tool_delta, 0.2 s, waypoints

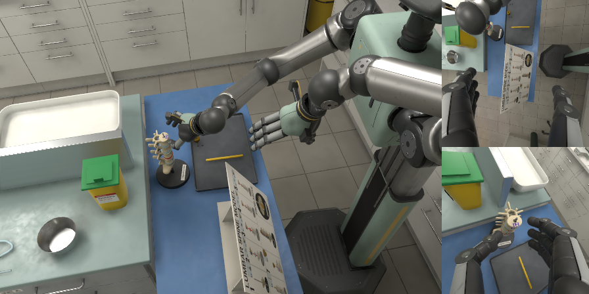R -201 969 814, -61 68 40, 20 -35 91, 42, tips 0 -31 145, 23 29 146, 0 29 147, -23 30 147. L 121 733 585, -28 93 23, 96 25 13, 126, tips 0 76 145, 23 -74 147, 0 -74 147, -23 -74 147. Base. Camera 1274, -3 79 61, 100 4 0

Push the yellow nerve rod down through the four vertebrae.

R500500500500500500532t500479505i500534502m500521504r500531502 L500500500 B500500500
